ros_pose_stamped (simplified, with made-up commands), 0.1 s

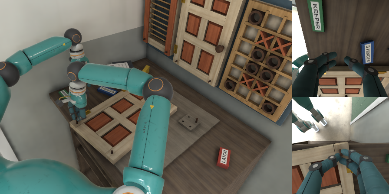R 432 111 68, -2 13 -99, 54 83 10, 0, tips 0 -6 145, 12 10 147, -12 3 144. L 621 169 84, -12 -18 -98, 85 -52 -1, 18, tips 0 18 146, 12 -17 147, -12 -17 147. Base. Camera -128 -286 742, 75 16 -65, 25 -97 6
right_pose: {position: {x: 0.4319, y: 0.1109, z: 0.0684}, orientation: {x: -0.282, y: -0.957, z: -0.060, w: 0.028}}
right_gripper: {position: 0.0000}
right_thumb: {thumb_x: 0.0000, thumb_y: -0.0062, thumb_z: 0.1450}
right_index: {index_x: 0.0115, index_y: 0.0096, index_z: 0.1470}
right_middle: {middle_x: -0.0115, middle_y: 0.0032, middle_z: 0.1444}
left_pose: {position: {x: 0.6212, y: 0.1688, z: 0.0835}, orientation: {x: 0.868, y: 0.486, z: -0.094, w: 0.050}}
left_gripper: {position: 0.0179}
left_thumb: {thumb_x: 0.0000, thumb_y: 0.0180, thumb_z: 0.1456}
left_index: {index_x: 0.0115, index_y: -0.0167, index_z: 0.1465}
left_middle: {middle_x: -0.0115, middle_y: -0.0173, middle_z: 0.1467}
base: {forward: 0.0000, left: 0.0000, turn_left: 0.000}

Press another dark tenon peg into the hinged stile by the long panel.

right_pose: {position: {x: 0.4319, y: 0.1108, z: 0.0632}, orientation: {x: -0.282, y: -0.957, z: -0.060, w: 0.028}}
right_thumb: {thumb_x: 0.0000, thumb_y: 0.0012, thumb_z: 0.1417}
right_index: {index_x: 0.0115, index_y: -0.0028, index_z: 0.1419}
right_middle: {middle_x: -0.0115, middle_y: 0.0010, middle_z: 0.1429}
left_gripper: {position: 0.0181}
left_thumb: {thumb_x: 0.0000, thumb_y: 0.0179, thumb_z: 0.1451}
left_middle: {middle_x: -0.0115, middle_y: -0.0166, middle_z: 0.1470}
base: {forward: 0.0002, left: 0.0000, turn_left: 0.000}
